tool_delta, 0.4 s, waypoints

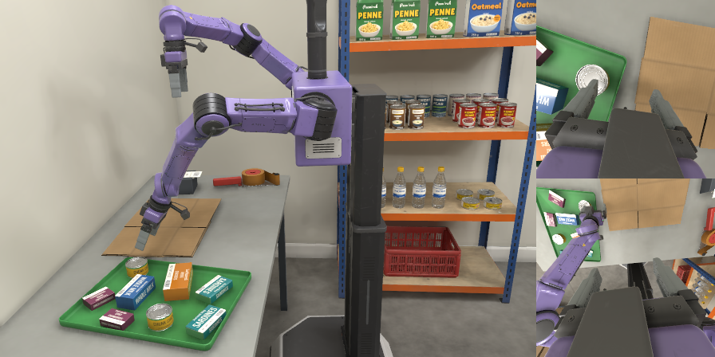R -291 235 1472, 0 100 0, 3 0 100, 94. L -426 685 1339, -44 90 4, 14 2 99, 94. Base. Camera 777, -2 35 94, 100 4 0

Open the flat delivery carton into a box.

R500500500 L503517502493504497500
